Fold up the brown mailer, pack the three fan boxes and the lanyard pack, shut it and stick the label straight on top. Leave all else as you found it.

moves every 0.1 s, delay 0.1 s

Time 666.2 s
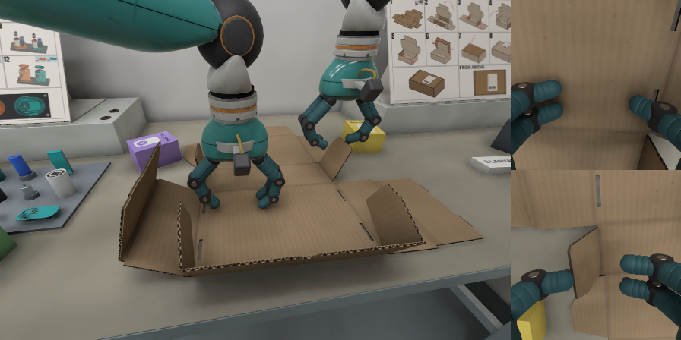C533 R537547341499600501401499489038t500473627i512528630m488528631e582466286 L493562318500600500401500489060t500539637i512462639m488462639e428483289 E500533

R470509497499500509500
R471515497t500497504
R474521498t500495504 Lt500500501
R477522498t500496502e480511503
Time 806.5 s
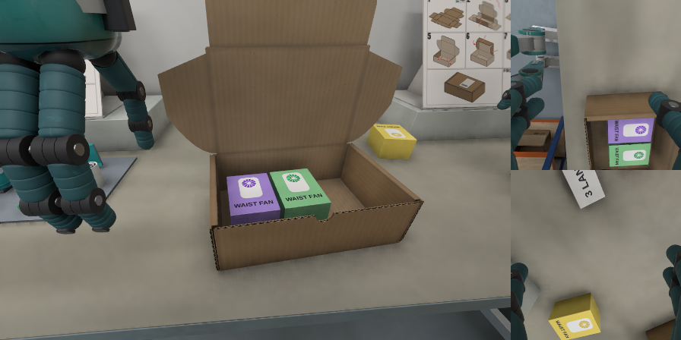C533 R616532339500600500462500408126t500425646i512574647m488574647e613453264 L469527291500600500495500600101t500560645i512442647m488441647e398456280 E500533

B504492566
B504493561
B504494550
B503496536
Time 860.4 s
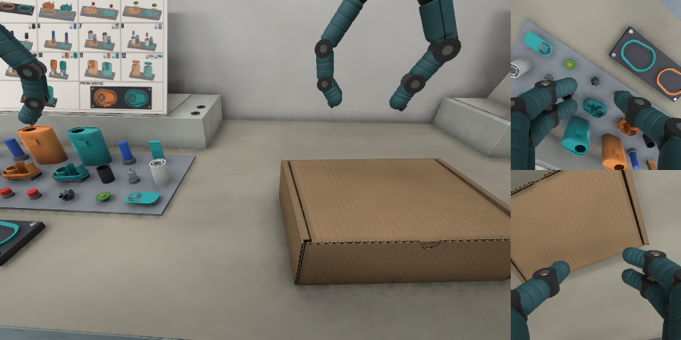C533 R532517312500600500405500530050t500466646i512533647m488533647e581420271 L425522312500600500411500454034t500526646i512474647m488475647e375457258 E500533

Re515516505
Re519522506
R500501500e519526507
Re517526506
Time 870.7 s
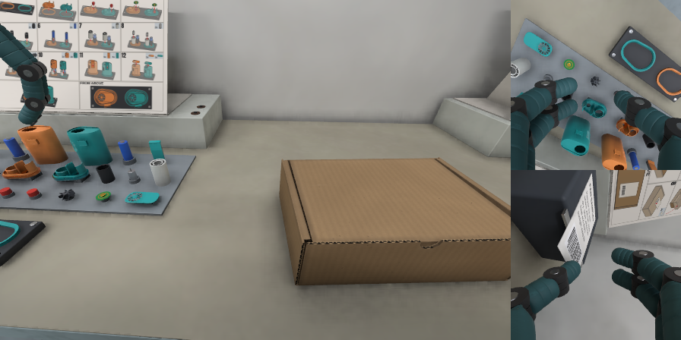C534 R710538291545521587496403526029t500477645i512523647m488523647e618527205 L425523312500600500411500454034t500526646i512474647m488475647e375457258 E500533

R500501500
R504504498t500499500
R507508496
R506512497500499500500t500497501
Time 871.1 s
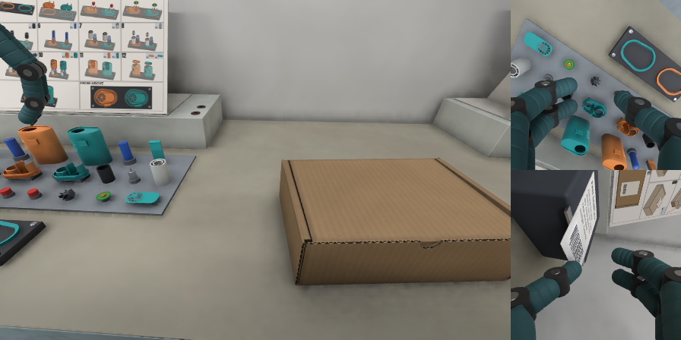C533 R710538291545521587496404526028t500478645i512523647m488523647e618527206 L425522312500600500411500454034t500526646i512474647m488475647e375457258 E500533

R503516500
R500513505t500499500
R498510509
R498506511t500501500
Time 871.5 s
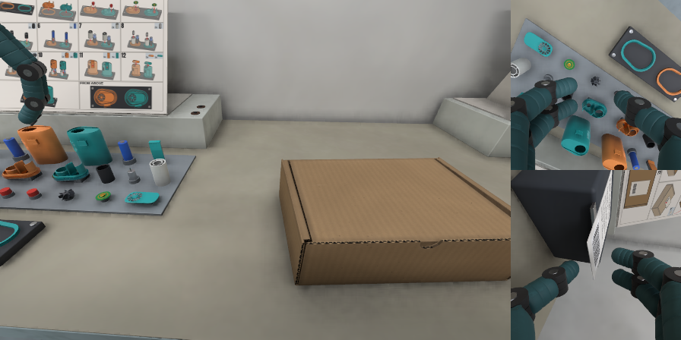C534 R711544292544521587496403526031t500475646i512523647m488523647e618527209 L425522312500600500411500454034t500526646i512474647m488475647e375457258 E500533

R498503511
R499500508
hold
hold
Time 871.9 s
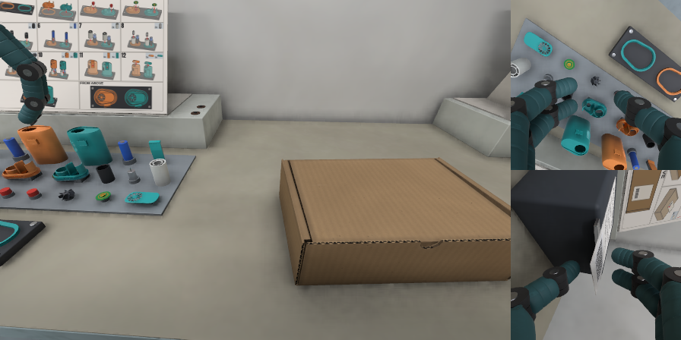C534 R711545295545521587496403526030t500476646i512523647m488523647e618526212 L425522312500600500411500454034t500526646i512474647m488475647e375457258 E500533

hold
Rt500506500i500495500m500495500
hold
Rt500506500i500495500m500495500
Rt500506500i500495500m500495500
Rt500505500i500495500m500495500
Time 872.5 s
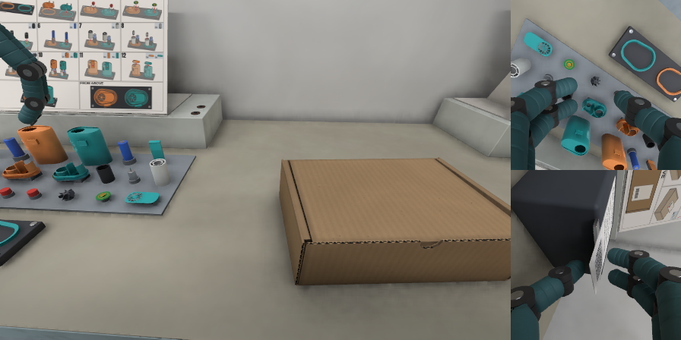C534 R711545295545521587496404526021t500481646i512519647m488519647e618526212 L425522312500600500411500454034t500526646i512474647m488475647e375457258 E500533

Rt500506500i500495500m500495500
Rt500506500i500495500m500495500
Rt500506500i500495500m500495500
Rt500506500i500495500m500495500
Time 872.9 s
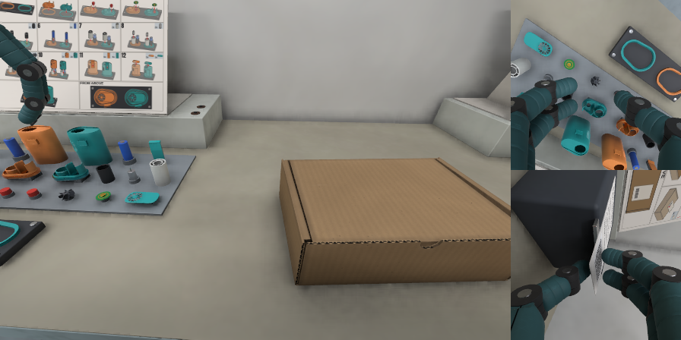C534 R711545295545521587496404526008t500488646i512513647m488513647e618526212 L425522312500600500411500454034t500526646i512474647m488475647e375457258 E500533

Ri500495500m500495500
Ri500499500m500495500
Ri500498499m500499500
Rt500512494i500490495m500492496
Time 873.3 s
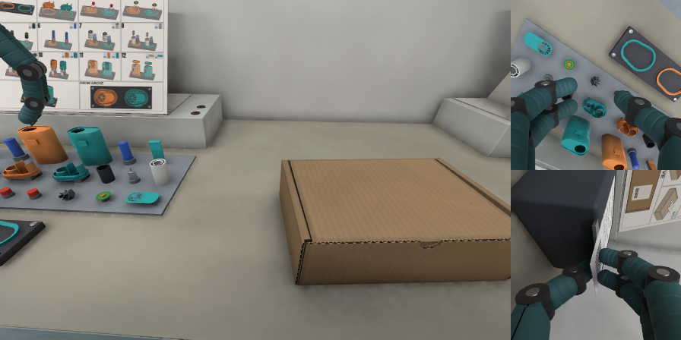C533 R711545295545521587496403526000t500493646i512510647m488508647e618526212 L425522312500600500411500454034t500526646i512474647m488475647e375457258 E500533

Rt500523487i500481491m500485492
Rt500529480i500475487m500479487
Rt500527481m500479488
Rt500527482m500478488
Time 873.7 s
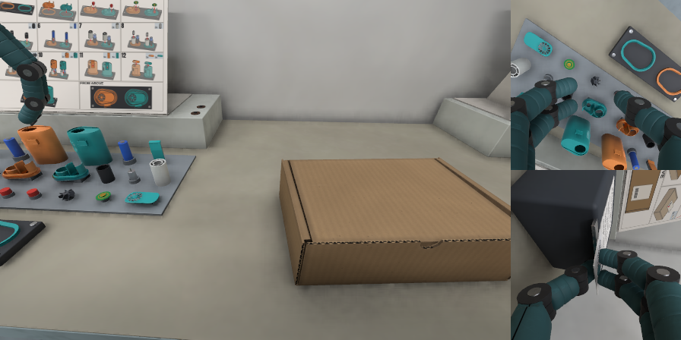C534 R711545296545521587496403526000t500496645i512509646m488507646e618526212 L425522312500600500411500454034t500526646i512474647m488475647e375457258 E500533

hold
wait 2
R500499499
R500493498
R500487497
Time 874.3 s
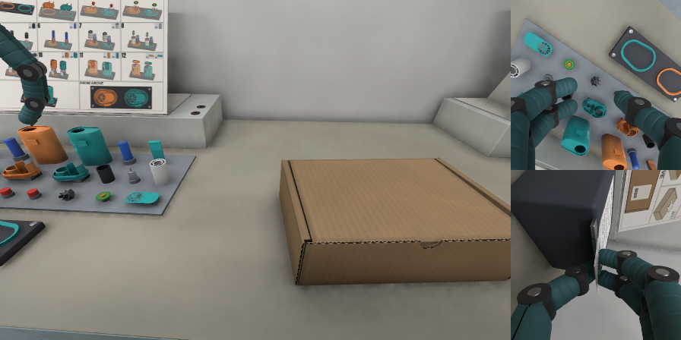C534 R711545296545521587496403526000t500496645i512508646m488507646e618526212 L425522312500600500411500454034t500526646i512474647m488475647e375457258 E500533

R500482496
R500478497e502499493
R500476497
R501474497
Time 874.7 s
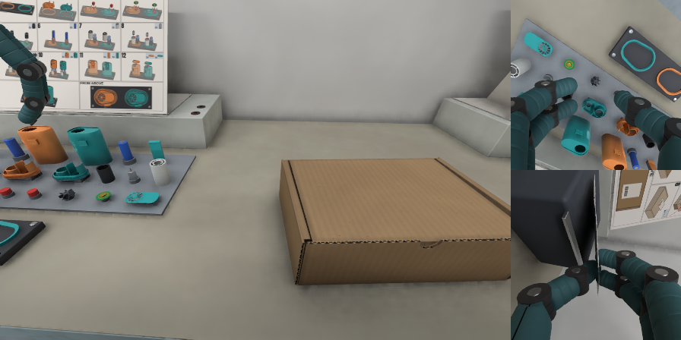C533 R711538295545521587496404526000t500496645i512508646m488507646e619526209 L425522312500600500411500454034t500526646i512474647m488475647e375457258 E500533

R501472497
R501478498
R500490499
hold
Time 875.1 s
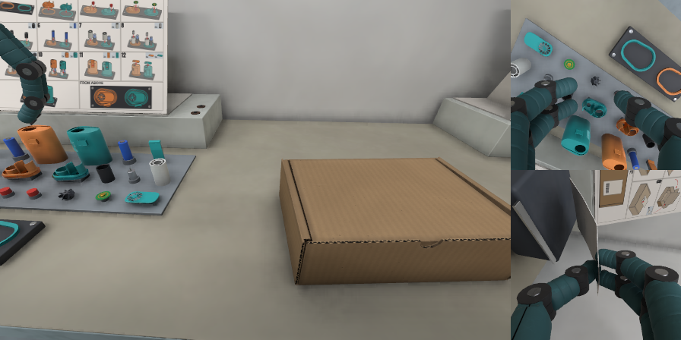C533 R711527293545521587496403526000t500496645i512508646m488507646e621523205 L425522312500600500411500454034t500526646i512474647m488475647e375457258 E500533

hold
hold
Re502497495
Re508490486
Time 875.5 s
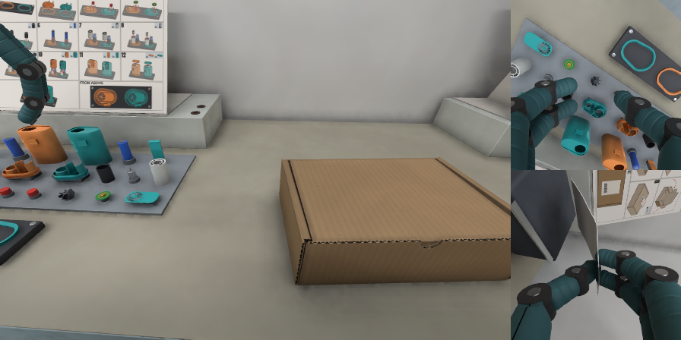C534 R711527293545521587496404526000t500496645i512508646m488507646e621523205 L425522312500600500411500454034t500526646i512474647m488475647e375457258 E500533

Re512484480
Re513481479
R500500499e514479482
Re512479485
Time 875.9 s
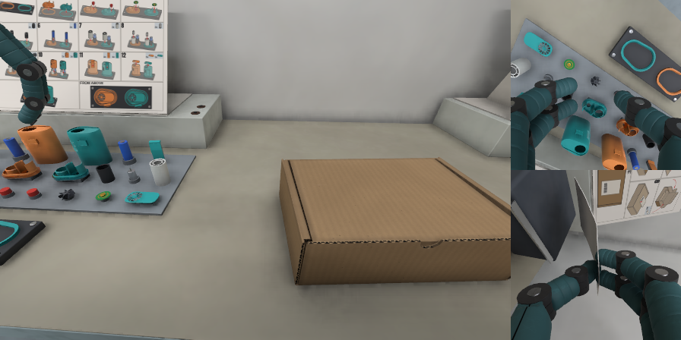C533 R711527293545521587496403526000t500496645i512508646m488507646e626517198 L425522312500600500411500454034t500526646i512474647m488475647e375457258 E500533

Re511480489
Re510481491
Re508483493
R501500500e507483495
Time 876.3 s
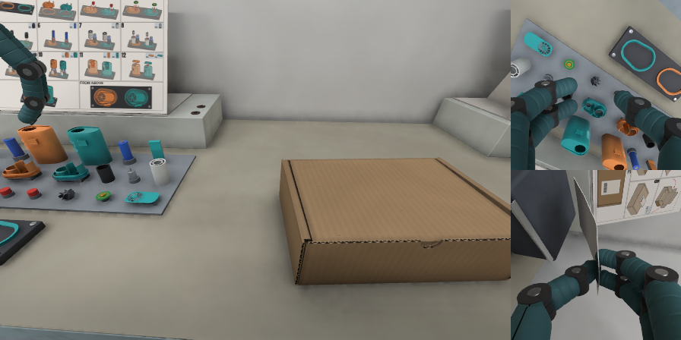C533 R711526293544521587496403526000t500496645i512508646m488507646e630508192 L425522312500600500411500454034t500526646i512474647m488475647e375457258 E500533

Re506485497
Re504488497
Re503489497
hold
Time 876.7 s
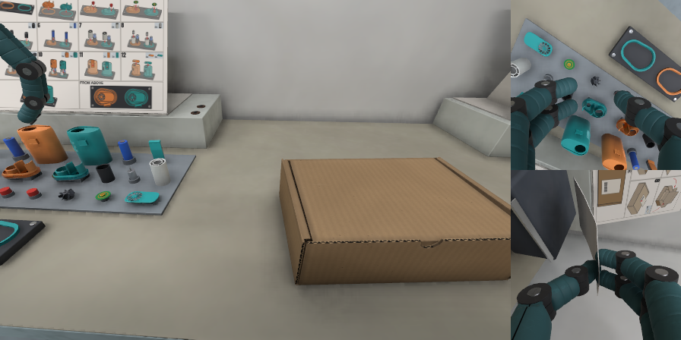C534 R711527293544521587496403526000t500496645i512508646m488507646e633502191 L425522312500600500411500454034t500526646i512474647m488475647e375457258 E500533

R500499500e504489499
Re504489499
Re503490499
hold
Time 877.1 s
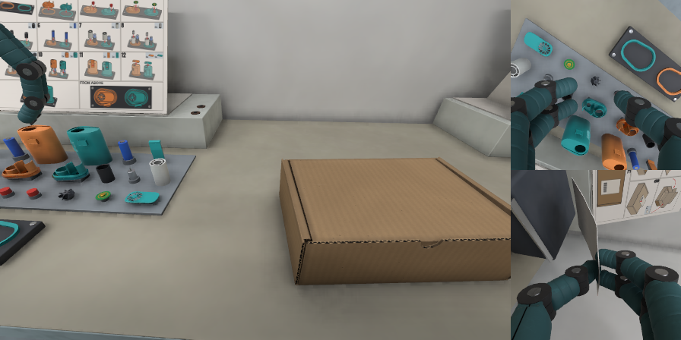C534 R711526293544521587495404526000t500496645i512508646m488507646e635498190 L425522312500600500411500454034t500526646i512474647m488475647e375457258 E500533

R500499500e503491500
Re503490500
R501501499500501500500
Re502493500
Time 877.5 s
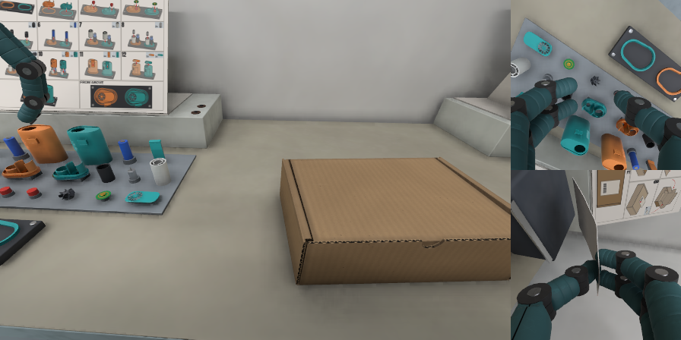C534 R711526293544521587496404526000t500496645i512508646m488507646e636494190 L425522312500600500411500454034t500526646i512474647m488475647e375457258 E500533

R495499503t500525483
R483497512
R472495521
R468492524
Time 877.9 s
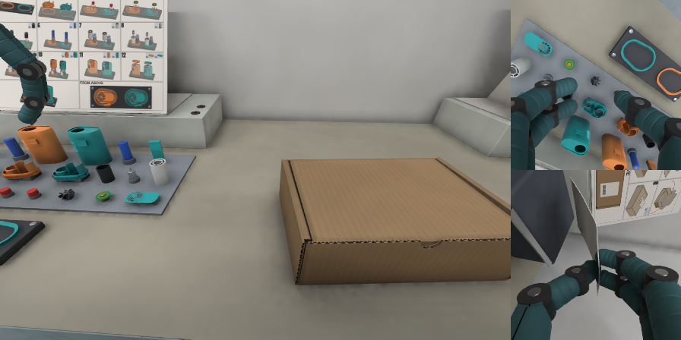C534 R709526294545521587496404526000t500496644i512508646m488507646e636493189 L425522312500600500411500454034t500526646i512474647m488475647e375457258 E500533

R467492523
R467492523
R466493523
R463495521
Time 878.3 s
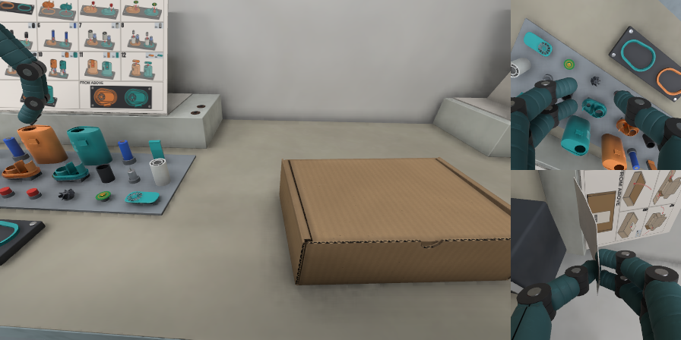C534 R696523304545521587496403526000t500496644i512508646m488507646e635497189 L425522312500600500411500454034t500526646i512474647m488475647e375457258 E500533

R458495519500501501500
R454496516
R451497513500502500500
R448499510500503500500
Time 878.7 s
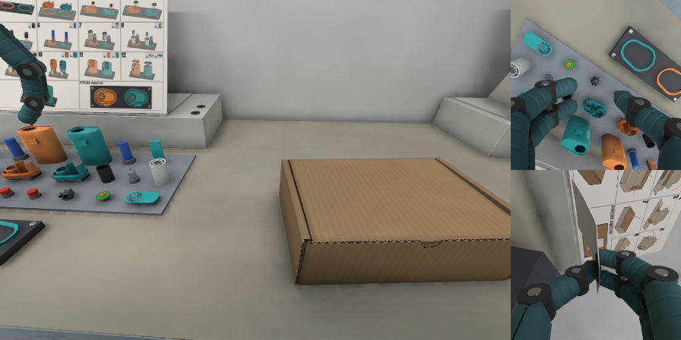C534 R677521314546521586497403526000t500496644i512508646m488507646e632504191 L425522312500600500411500454034t500526646i512474647m488475647e375457258 E500533

R447500508500503500500
R447500507500502500500e486524510
R447500507500502500500e486522513
R447500507500503500500e483524518
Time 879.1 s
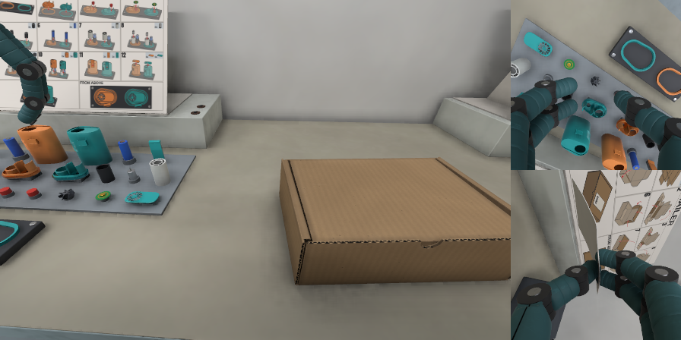C534 R657520318550521584498403526000t500496644i512508646m488507646e626516195 L425522312500600500411500454034t500526646i512474647m488475647e375457258 E500533

R447499507500503500500e480525521
R446500507500503500500e478525524
R447500507500503500500e477524527
R447500507500503500500e474523529
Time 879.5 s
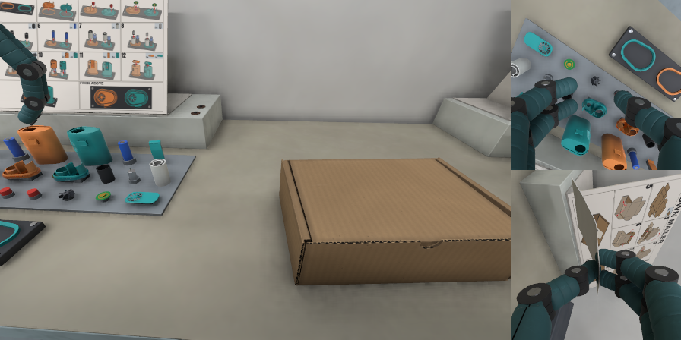C533 R631520321554521582499403526000t500496644i512508646m488507646e618527204 L425522312500600500411500454034t500526646i512474647m488475647e375457258 E500533

R447499507500503500500t500525484m500477487e471521530
R447499507500503500500e468518531
R457500506
R477500503500501500500
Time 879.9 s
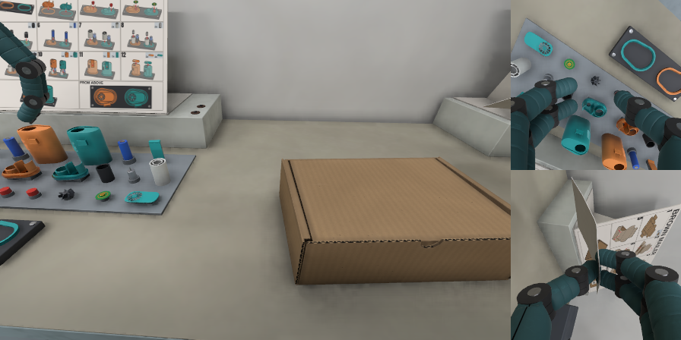C534 R609520324558521579500403526000t500496644i512508646m488507646e606536216 L425522312500600500411500454034t500526646i512474647m488475647e375457258 E500533

hold
hold
hold
hold
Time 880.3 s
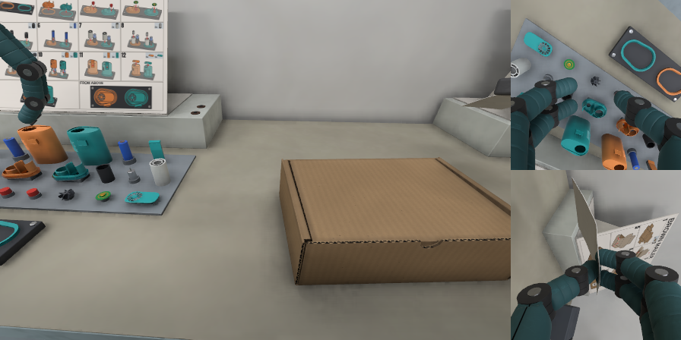C533 R603520325558521578501403526000t500496644i512508646m488507646e602538220 L425522312500600500411500454034t500526646i512474647m488475647e375457258 E500533

R500500501
R499500502 B500500499
R497500503 B499499497
R495500505500499500500 B498499496
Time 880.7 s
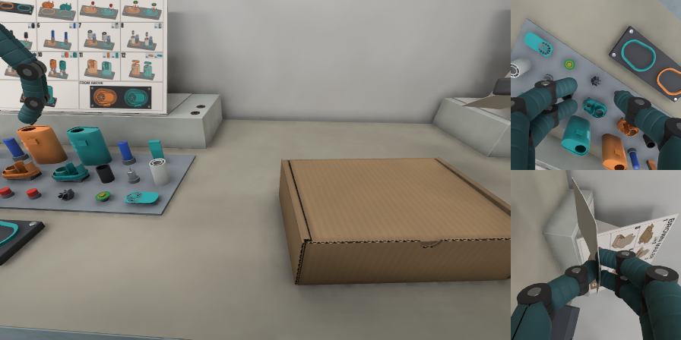C534 R603520325558521578501403526000t500496644i512508646m488507646e602538220 L425522312500600500411500454034t500526646i512474647m488475647e375457257 E500533

R493500507 B497498494
R490500508500498500500 B497498492
R488500510500498500500 B496498490
R486500513500497500500 B496497488
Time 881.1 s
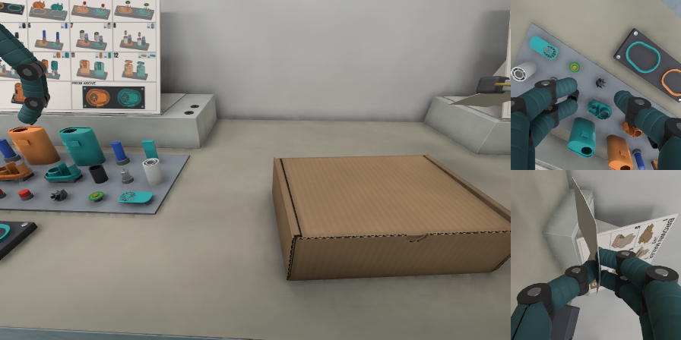C533 R599520328557521580500403526000t500496644i512508646m488507646e600538223 L425522312500600500411500454034t500526646i512474647m488475647e375457257 E500533

R484500514500497500500 B495496486
R483500515500497500500 B494496485
R481500517500496500500e493498517 B494496484
R478499518500496500500e493497518 B493496482
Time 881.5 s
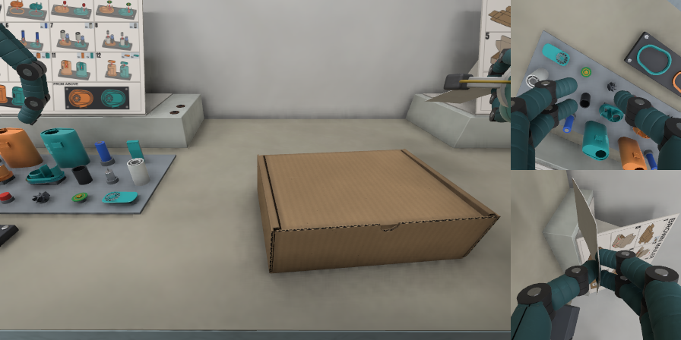C534 R593520334554521581499403526000t500496644i512508646m488507646e596539228 L425522312500600500411500454034t500526646i512474647m488475647e375457258 E500533

R477500519500496500500 B493496481
R475500519500496500500 B492495480
R473500519500496500500 B492494479
R472499520500495500500 B491494478
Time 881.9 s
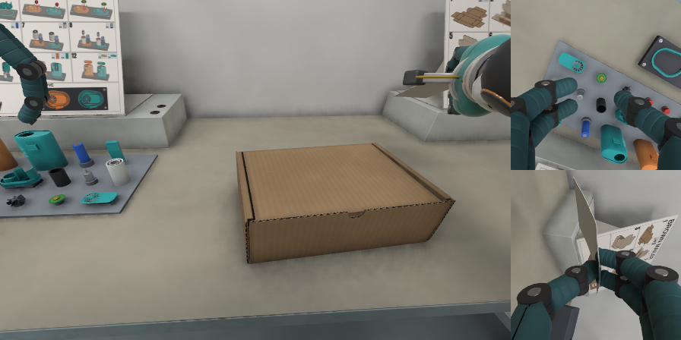C534 R582520343548521585497403526000t500496644i512508646m488507646e591538237 L425522312500600500411500454034t500526646i512474647m488475647e374457257 E500533

R471500520500495500500 B491495477
R470500520500495500500 B491495476
R468500520500495500500e486494519 B491494476
R468500520500495500500 B491494476
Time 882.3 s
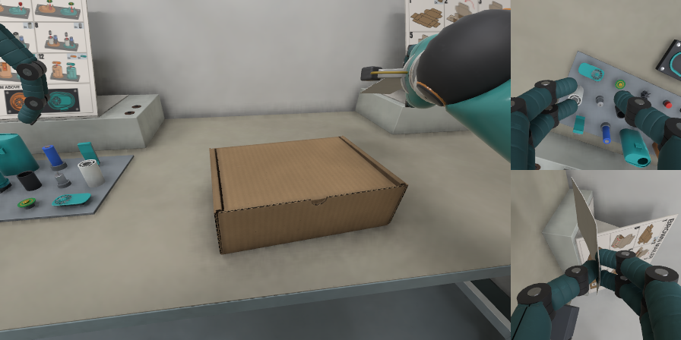C533 R569520353543521588495403525000t500496644i512508646m488507646e584537246 L425522312500600500411500454034t500526646i512474647m488475647e374457257 E500533

R468500520500495500500 B491494476
R467500519500494500500 B491494475
R466499518500494500500 B491494476
R467500517500495500500 B491494476
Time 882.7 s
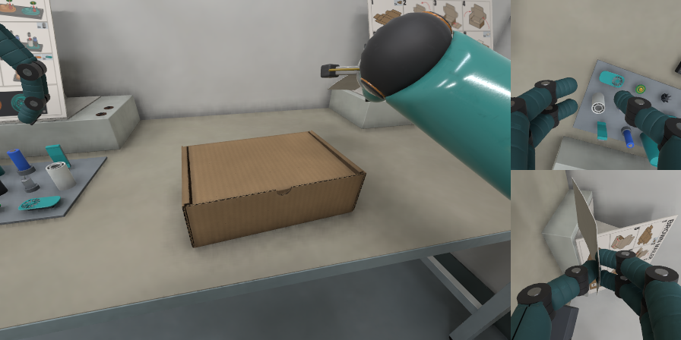C534 R556520360537521591494403525000t500496644i512508646m488507646e577534252 L425522312500600500411500454034t500526646i512474647m488475647e375457258 E500533

R468500516500495500500 B491494477
R468500515500495500500e484491515 B491494477
R469499514500496500500 B491494478
R470499513500496500500 B492495479
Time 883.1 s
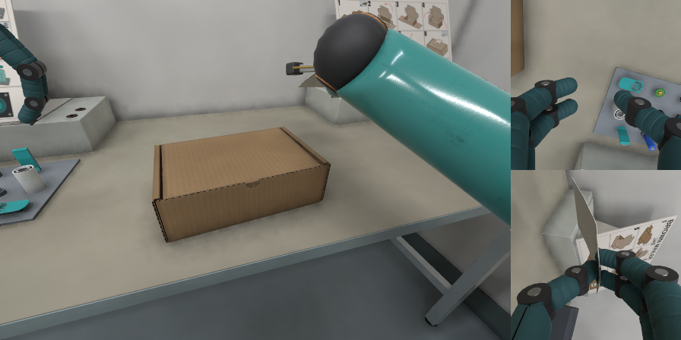C534 R541520369529521593492403524000t500496644i512508646m488507646e569531260 L425522312500600500411500454034t500526646i512474647m488475647e374457257 E500533

R471500512500495500500 B492495480
R473500511500496500500 B493495481
R475500509500496501500 B493496482
R476500509500496500500 B494496483
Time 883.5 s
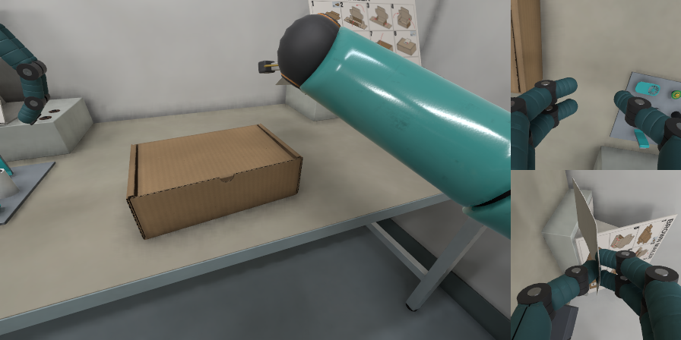C533 R529520374524521595490403524000t500496644i512508646m488507646e561528264 L425522312500600500411500454034t500526646i512474647m488475647e374457257 E500533

R478501508499497500500 B494496485
R480499507500497500500 B495497487
R483500505 B496497489
R486500505500498500500 B496498490
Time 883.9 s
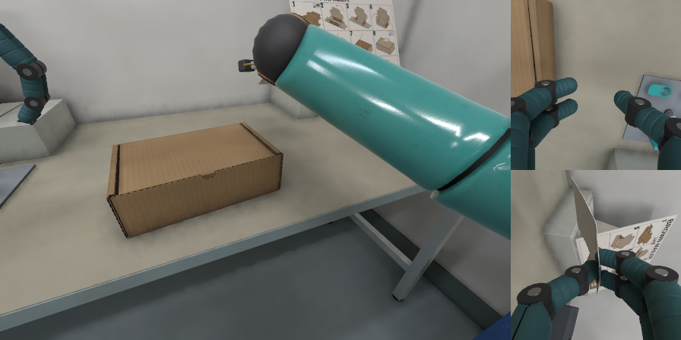C534 R520520377520521596489403524000t500496644i512508646m488507646e556525266 L425522312500600500411500454034t500526646i512474647m488475647e375457258 E500533

R489500504 B497498492
R492500503500498500500 B498498494
R493500502 B498499496
R497501501e500497503 B499500497
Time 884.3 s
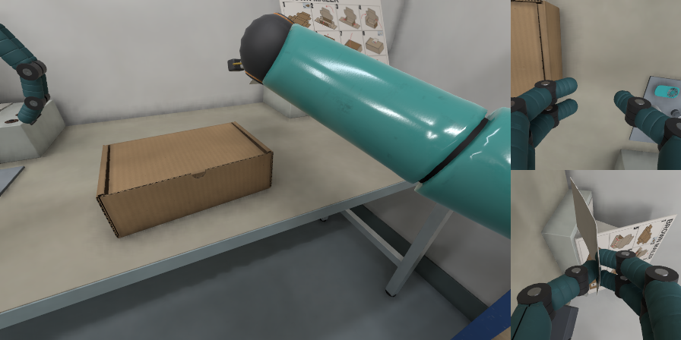C533 R515520379517521596489403523000t500496644i512508646m488507646e553523268 L425522312500600500411500454034t500526646i512474647m488475647e375457258 E500533

hold
hold
hold
hold
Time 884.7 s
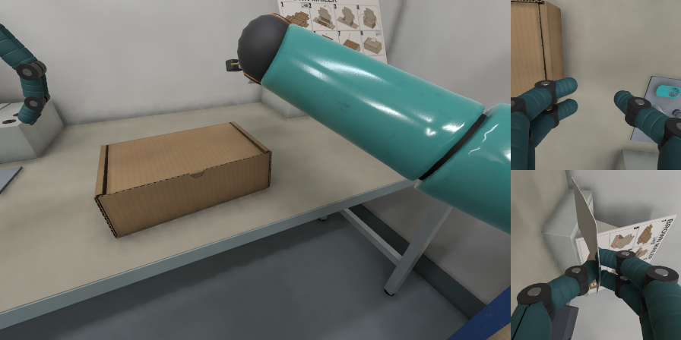C534 R514520379517521596489403523000t500496644i512508646m488507646e553522268 L425522312500600500411500454034t500526646i512474647m488475647e375457258 E500533

hold
hold
R488501482
R476502464500499500500
R471502455t500524485i500477487m500476486
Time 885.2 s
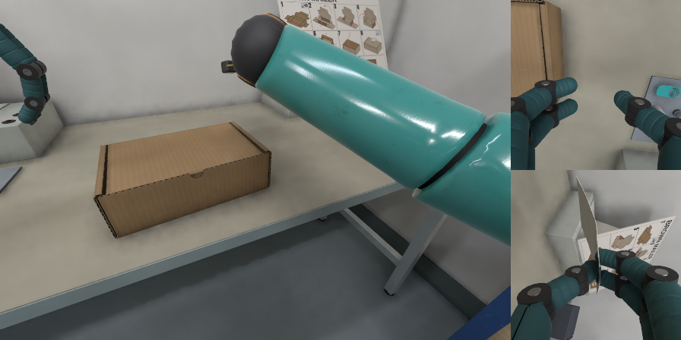C534 R511520374516521596489403523000t500496644i512508646m488507646e552523267 L425522312500600500411500454034t500526646i512474647m488475647e375457257 E500533

R472502456500499500500
R471503457500499500500e489514482
R472503457e488512483
R472502457500499500500
